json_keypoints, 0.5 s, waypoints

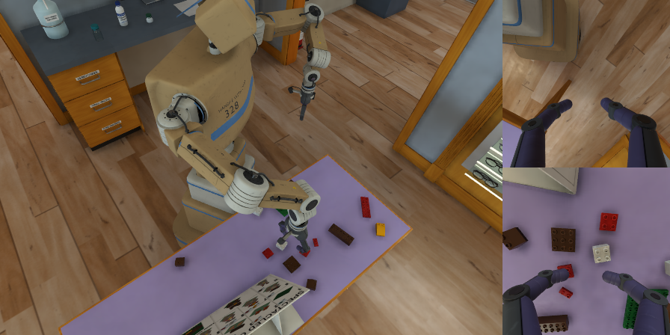R 439 -289 785, 0 0 -100, -90 44 0, 46, tips 0 -33 134, 0 30 133. L 280 344 807, 0 0 -100, -13 99 0, 43, tips 0 31 146, 0 -29 147. Base. Camera 464 -783 1861, -22 56 -80, 92 39 2
{"right": {"points": [439.3, -288.7, 905.3, 468.8, -303.3, 785.2, 409.2, -273.8, 785.4], "thumb": [0.0, -32.6, 134.0], "index": [0.0, 30.4, 133.3]}, "left": {"points": [279.4, 344.1, 926.7, 275.7, 375.0, 806.5, 283.7, 312.2, 806.8], "thumb": [0.0, 30.5, 146.0], "index": [0.0, -29.4, 146.7]}, "base": [0.0, 0.0, 0.000]}

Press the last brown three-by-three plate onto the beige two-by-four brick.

{"right": {"points": [464.7, -351.2, 880.2, 497.0, -367.3, 760.3, 433.2, -334.8, 760.1], "thumb": [0.0, -34.3, 132.5], "index": [0.0, 34.0, 133.2]}, "left": {"points": [279.6, 343.7, 926.9, 275.9, 374.9, 806.7, 283.9, 311.4, 807.0], "thumb": [0.0, 31.0, 145.7], "index": [0.0, -29.8, 146.7]}, "base": [0.0, 0.1, 0.000]}
